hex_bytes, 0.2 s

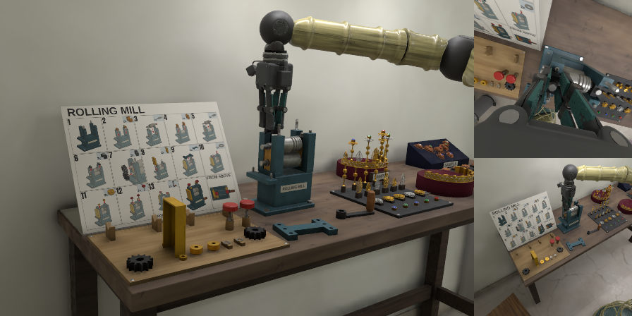R 95 176 1243, -1 100 0, 83 1 56, 18. Base. Camera 400, 1 22 98, 100 -4 0

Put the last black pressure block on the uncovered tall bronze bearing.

80180084A800800800FFF800800800
